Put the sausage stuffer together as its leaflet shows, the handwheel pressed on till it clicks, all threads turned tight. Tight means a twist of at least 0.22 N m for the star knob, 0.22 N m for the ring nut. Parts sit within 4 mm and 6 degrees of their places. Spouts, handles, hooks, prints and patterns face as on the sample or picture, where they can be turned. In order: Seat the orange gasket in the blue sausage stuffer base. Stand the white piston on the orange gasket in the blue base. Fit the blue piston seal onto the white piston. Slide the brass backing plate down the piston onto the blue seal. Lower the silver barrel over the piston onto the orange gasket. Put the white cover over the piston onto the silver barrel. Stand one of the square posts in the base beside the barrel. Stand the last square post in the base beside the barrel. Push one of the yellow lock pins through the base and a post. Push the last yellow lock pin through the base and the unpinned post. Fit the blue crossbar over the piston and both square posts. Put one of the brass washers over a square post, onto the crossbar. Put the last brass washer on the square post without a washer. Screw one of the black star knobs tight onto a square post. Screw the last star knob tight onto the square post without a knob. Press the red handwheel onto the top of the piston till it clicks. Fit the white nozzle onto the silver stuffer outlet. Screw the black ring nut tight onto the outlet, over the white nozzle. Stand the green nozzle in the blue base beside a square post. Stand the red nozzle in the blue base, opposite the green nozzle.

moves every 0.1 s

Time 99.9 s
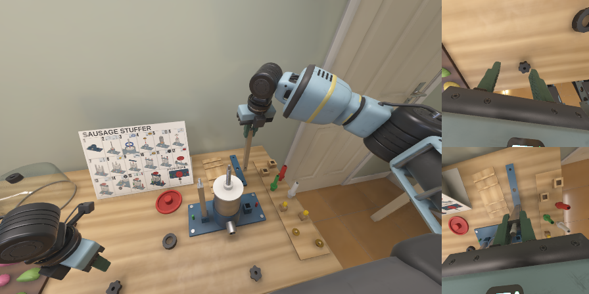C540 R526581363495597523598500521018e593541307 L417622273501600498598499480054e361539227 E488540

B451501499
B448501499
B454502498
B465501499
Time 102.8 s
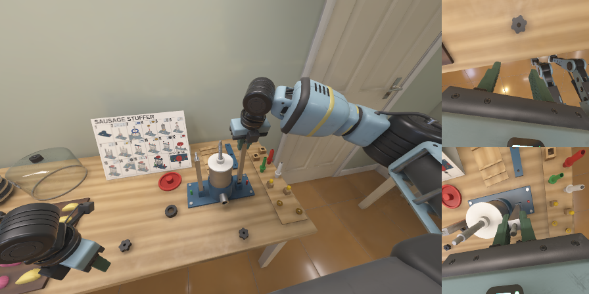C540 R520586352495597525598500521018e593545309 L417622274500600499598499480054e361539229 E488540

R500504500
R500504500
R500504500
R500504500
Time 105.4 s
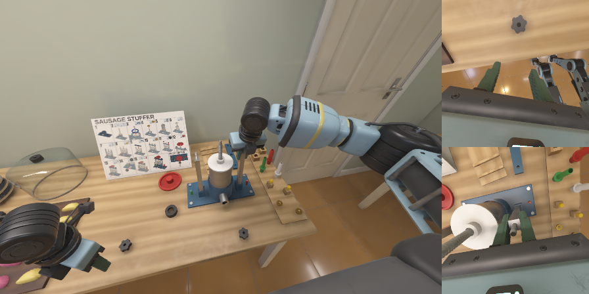C540 R520598352495597526598500521018e594550309 L417622274500600499598499480054e361539229 E488540

R500509500
R500500501
hold
hold
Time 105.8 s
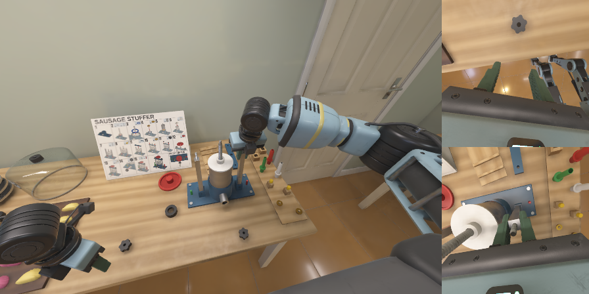C540 R520598352495597525598500521018e594550308 L417623274500600499598499480054e361539229 E488540

hold
hold
hold
R500500500500499500516
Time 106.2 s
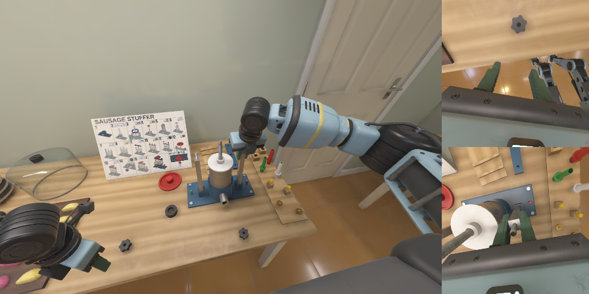C540 R520598352495597525598500521018e594550309 L417622274500600499598499480054e361539229 E488540

hold
R500500500500500500500
hold
hold
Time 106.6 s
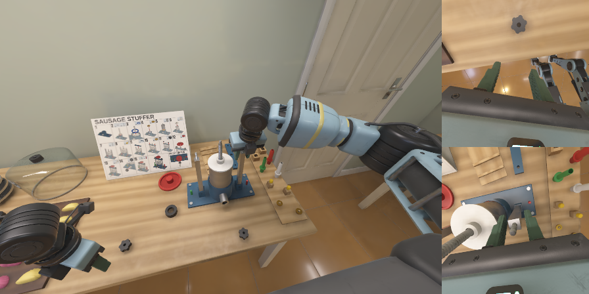C540 R520598352495597525598500522034e594550309 L417622274500600499598499480054e361539229 E488540

hold
R501494498
R501486496
R501477494
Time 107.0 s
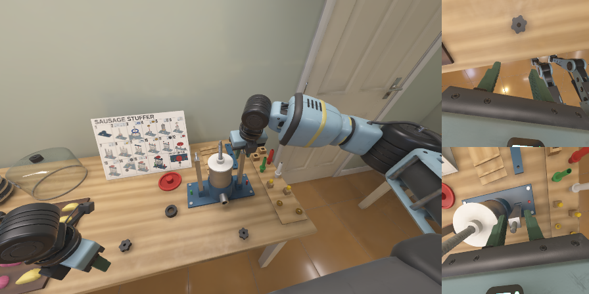C540 R520595351494597525598500522034e594549308 L417622274500600499598499480054e361539229 E488540

R503473491499501500500
R507477484497504501500
R512487477493507503503
R519499470489512505500e523500489
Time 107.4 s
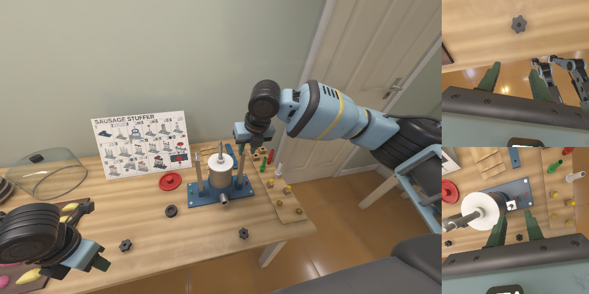C540 R523586344494598521599503516036e598545307 L417622274501600499598499480054e361539229 E488540

R526511465485517507500e532506483
R532520469482520508500
R537525479481520508500
R539528489482520508500
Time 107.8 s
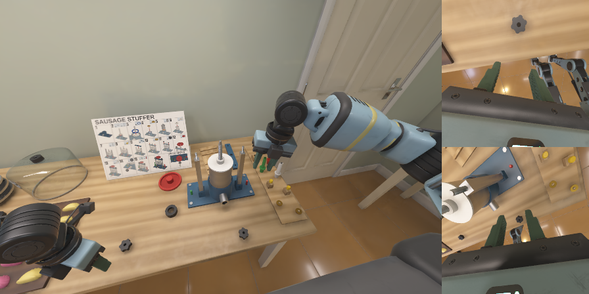C540 R536593332486599499598514486037e612550299 L417623274501600499598499480054e361540229 E488540

R541530494482520508500
R542530496482520508500
R541529498483520508500
R541529498483520508500
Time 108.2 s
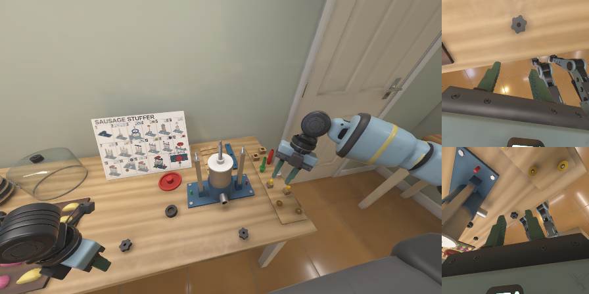C540 R554606330471593480587517453037e625555287 L417623274501600499598499480054e361539229 E488540

R540529499482520508500
R536528505482520508500
R529528513483520508500
R520527524483519508500e487513513
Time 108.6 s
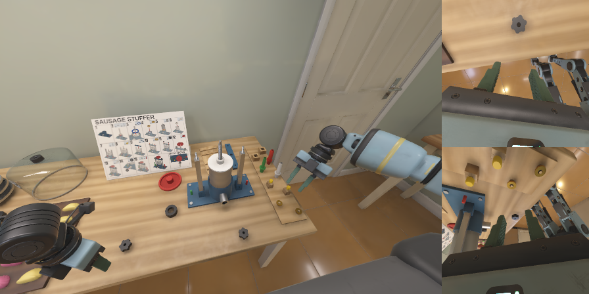C540 R569618332451581468566510425037e629560281 L417623274500600499598499480054e361540229 E488540

R511524531484518507500
R505517527489513505500
R503511517494508503500
R501505508497504501500
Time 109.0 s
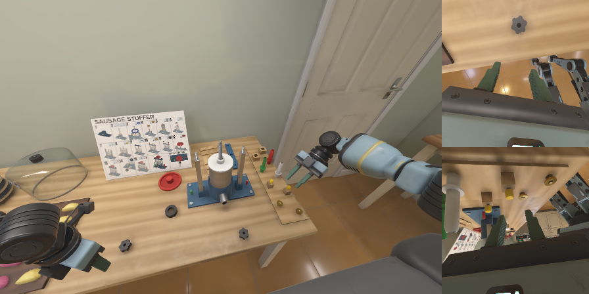C540 R573626343438570465549500413037e620565289 L417622274500600499598499480054e361539229 E488540

R500501502
hold
hold
hold
R499506500
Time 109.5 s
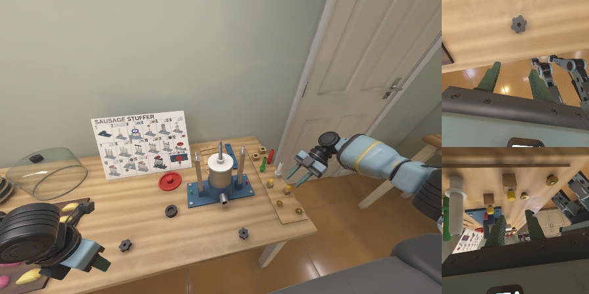C540 R573626343437570465548499412037e619566289 L417622274500600499598499480054e361539229 E488540

R499514500
R499519499500500499500
R499520499
R500516500
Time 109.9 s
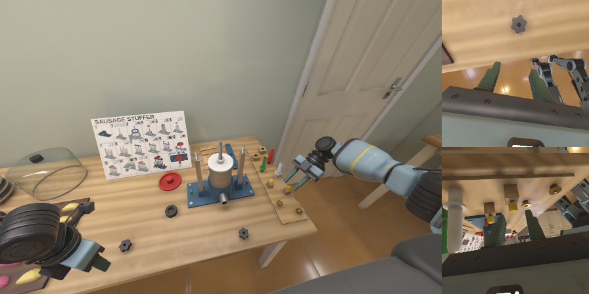C540 R572634343438570465548499412037e617569290 L417622274500600499598499480054e361539229 E488540

R500510500
R500505500
hold
hold
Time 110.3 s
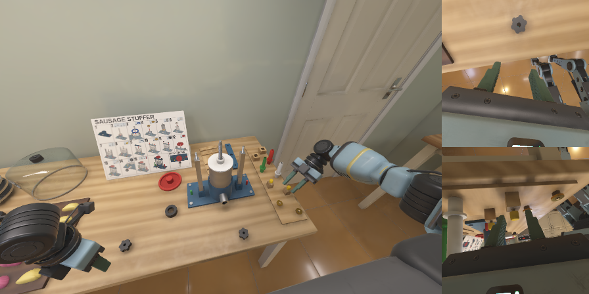C540 R572636343438570465548499412037e616570291 L417622274500600499598499480054e361539229 E488540

hold
R500500500500500500463
hold
hold
hold
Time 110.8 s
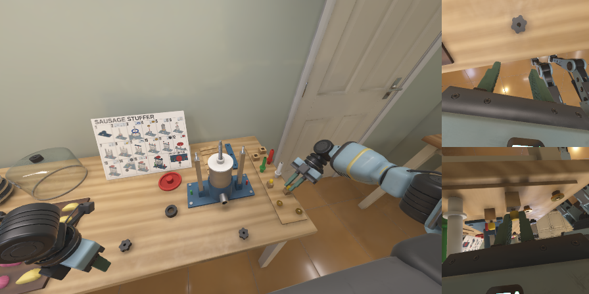C540 R572636343438570465548499412015e616570290 L417622274500600499598499480054e361539229 E488540

hold
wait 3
R500492500
R500484500
R500477500
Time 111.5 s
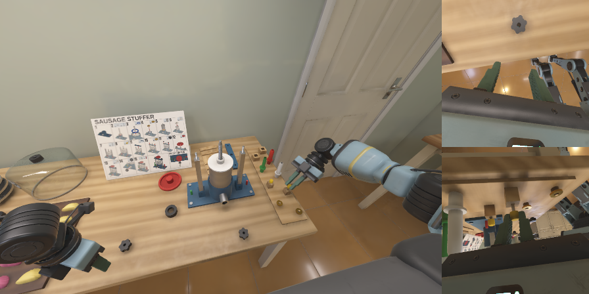C540 R572633343438570466548499412014e618569290 L417622274500600499598499480054e361539229 E488540

R499475499501499500500
R493477498506496497500
R485484495512492494500
R478493493518488492500e512486492
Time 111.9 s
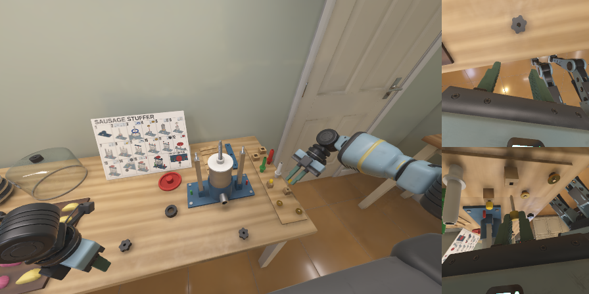C540 R569624342444576469553505416014e622564287 L417622274500600499598499480054e361539229 E488540

R474500492522486491500
R472502492523485490500
R472502492523485489500
R472501492523485489500
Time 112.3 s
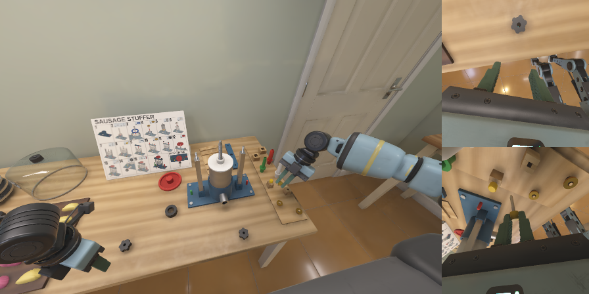C540 R558624338462591487572521434014e625560285 L417622274500600499598499480054e361539229 E488540

R472501492523484490500
R471501493523484490500
R471500494523485489500
R471500494523485489500
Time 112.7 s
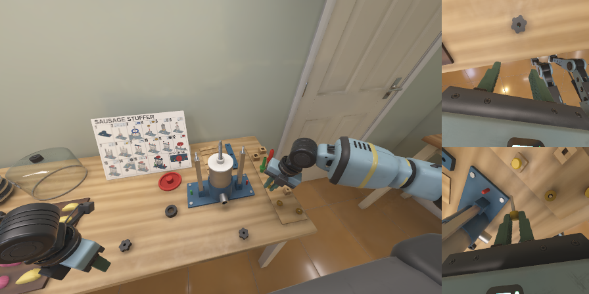C540 R545625335477596513589527462014e623560288 L417622274500600499598499480054e361539229 E488540

R471500494523485489500e485504513
R472503494523485489500
R473507495524484489500
R477518496523485489500
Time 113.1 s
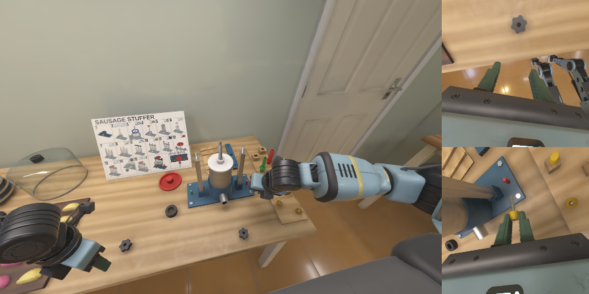C540 R533627333485590542598519493014e615565293 L417623274501600499598499480054e361540229 E488540

R480526498523485490500
R482533499522485490500e480527504
R485534502520487491500e481526503
R490522507513492495500e487516502
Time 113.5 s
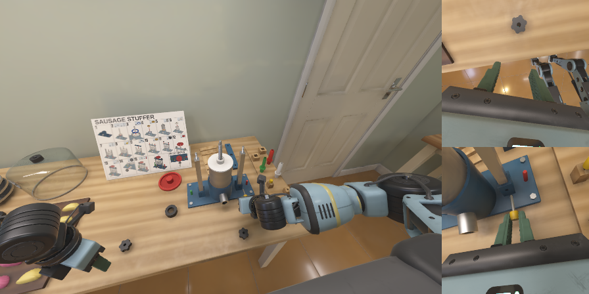C540 R525639332486574566598503518014e606576296 L417622274500600499598499480054e361539229 E488540

R495509510506496498500
R499501508
hold
hold
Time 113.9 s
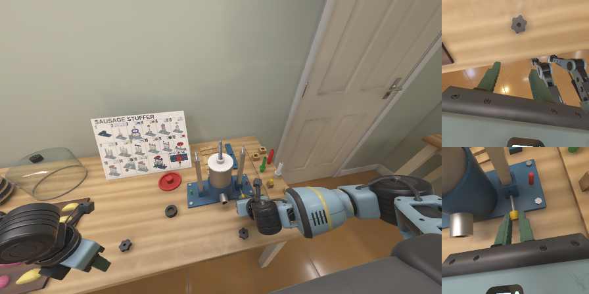C540 R524642335485571569598500521014e605577296 L417622274500600499598499480054e361539229 E488540

hold
R499500501
R498500503500501500500
R498499505
R498499505
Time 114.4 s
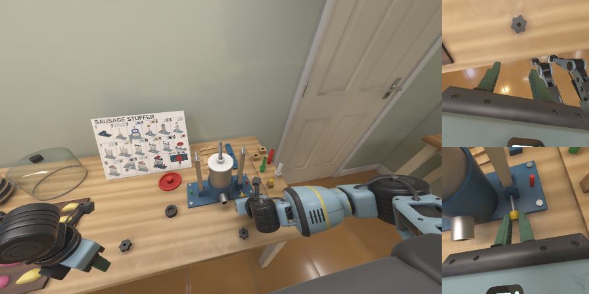C540 R523641336485571569598500521014e604577296 L417622274500600499598499480054e361539229 E488540

R499500506
R499500506
R499500506
R498499507500500500500
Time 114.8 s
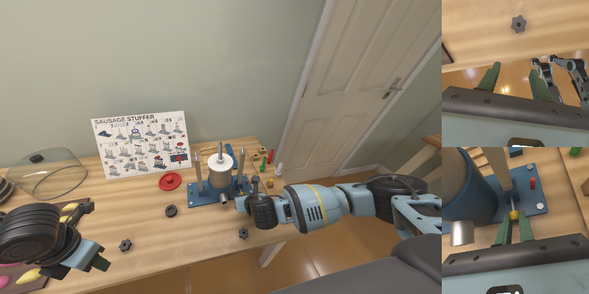C540 R522642338485571569598500521014e603577297 L417622274500600499598499480054e361539229 E488540

R498499508
R498499508
R498500509
R498500509
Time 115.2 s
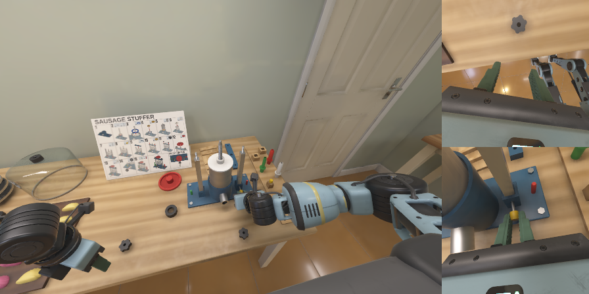C540 R522642341486571569598500520014e603577297 L417622274500600499598499480054e361539229 E488540

R498499508
R498499508
R498500509
R498500509
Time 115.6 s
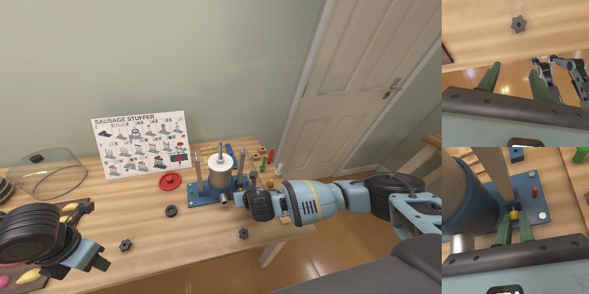C540 R521642343485571569598500521014e602577298 L417622274500600499598499480054e361539229 E488540

R498499508
R498499508
R498500509
R498500509
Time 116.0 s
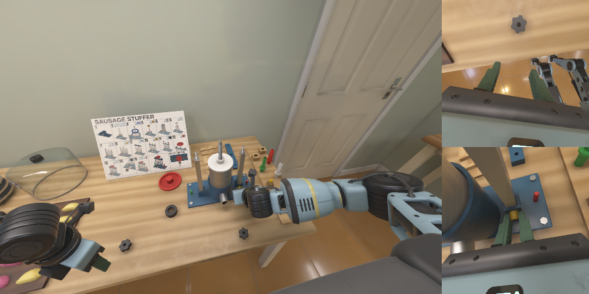C540 R521642345485571568598500521014e601577299 L417622274500600499598499480054e361539229 E488540

R498499508e496496504
R500500500
hold
R500500500500500500500
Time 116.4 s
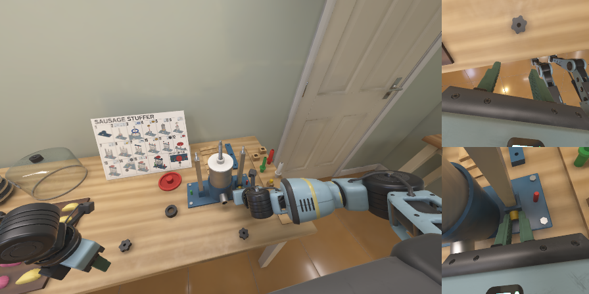C540 R521642345485571569598500521014e601576298 L417622274500600499598499480054e361539229 E488540

hold
hold
hold
R500499501500500500510
hold
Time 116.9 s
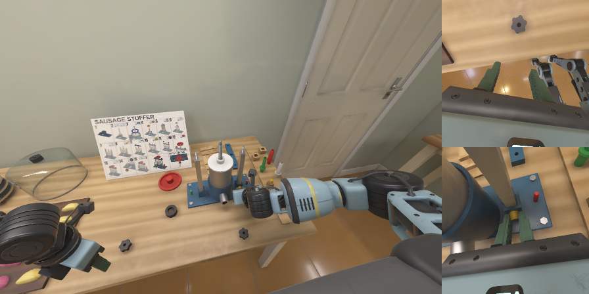C540 R521642345486572568598500521018e601576299 L417622274500600499598499480054e361539229 E488540

hold
R498500500
hold
hold
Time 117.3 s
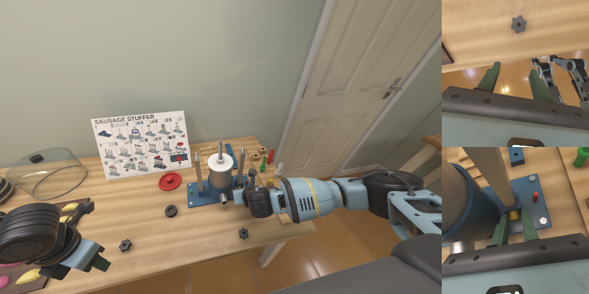C540 R521641345486571569598500520024e601576299 L417622274500600499598499480054e361539229 E488540

hold
R500496496
R501490490
R504484484
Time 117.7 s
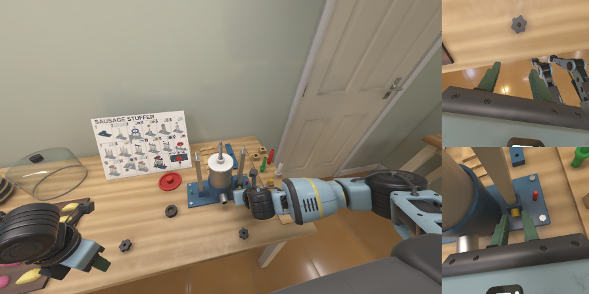C540 R522638342485571569598500521024e602575298 L417622274500600499598499480054e361539229 E488540

R506480481500499498500
R508482483499495495500
R508487489498492491512
R510493497496488486500
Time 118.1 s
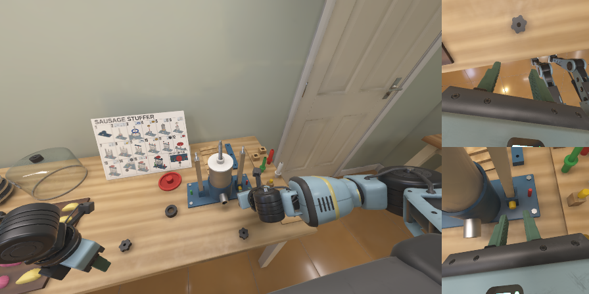C540 R525631336487574566595491530035e606571298 L417622274500600499598499480054e361539229 E488540

R511497502495484483500
R513498506495482481500
R514499507494481479500
R513499507494481479500
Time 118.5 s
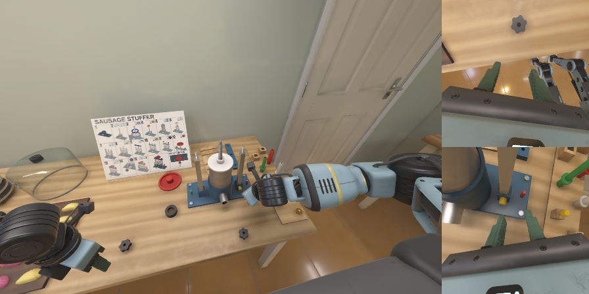C540 R531631339493582556577468555036e608563300 L417622274500600499598499480054e361539229 E488540

R513500507494481480500
R513500507494481480500e494481507
R514499507495481479500
R514498507495482479500
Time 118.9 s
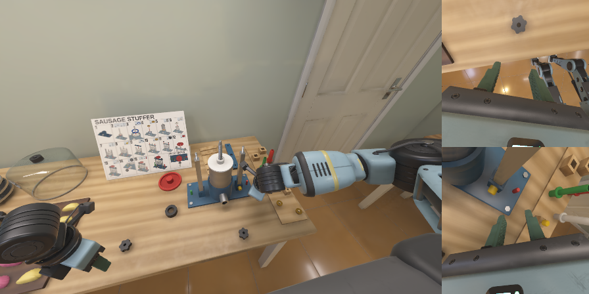C540 R537631342504587549545455577036e606555302 L417623274500600499598499480054e361539229 E488540

R515499507494482479500
R515498507494481480500
R514498508495481480500
R514498508495481479500
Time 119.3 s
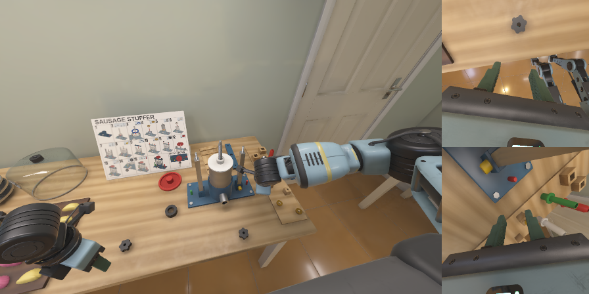C540 R543630345518588544507454588036e602550305 L417623274500600499598499480054e361539229 E488540

R514498508494481479500e488487507
R515497508494481479500e489488506
R515497508495481480500e489489505
R514497508495481480500
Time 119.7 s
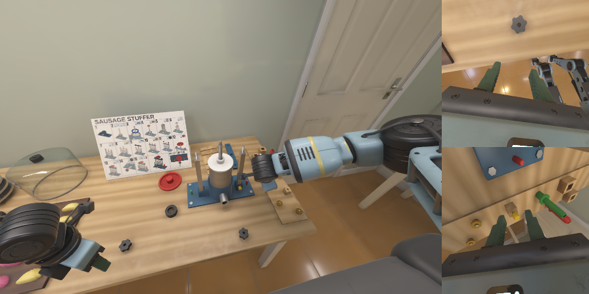C540 R549629349532584545468465588036e598545307 L417622274500600499598499480054e361539229 E488540

R514497509495481479500
R514497509495481479500e493498503
R514496509495482480500e498503501
R513497508495483482500e498504501
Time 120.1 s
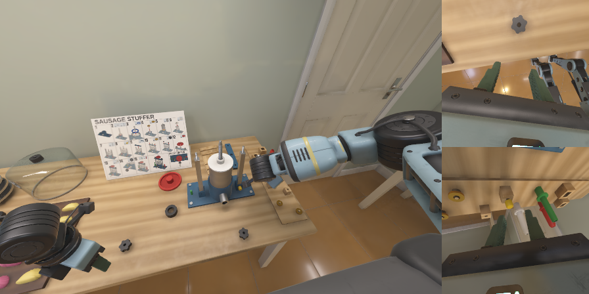C540 R556627352543576549437486577036e595543308 L417622274500600499598499480054e361539229 E488540

R511497507495485484500e500506500
R507498505497490488500e500505500
R504499503499494493500
R502500502499497496500
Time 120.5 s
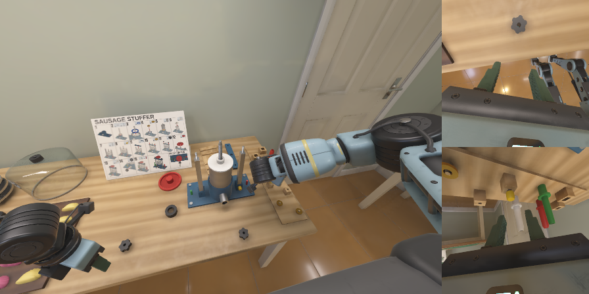C540 R558626354548571552426500567036e594545309 L417622274500600499598499480054e361539229 E488540

hold
hold
hold
R500506499501500501500
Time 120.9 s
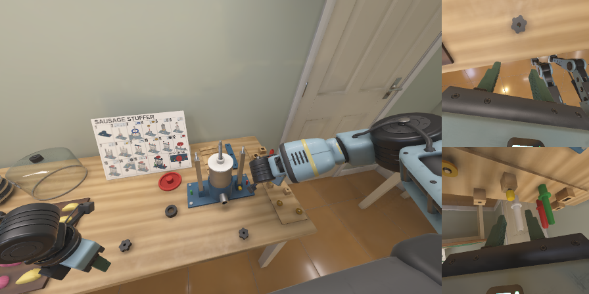C540 R558627355548571552426501567036e594545309 L417622274500600499598499480054e361539229 E488540

R500513499
R501519499
R500520499e498516500
R500516500e500516499
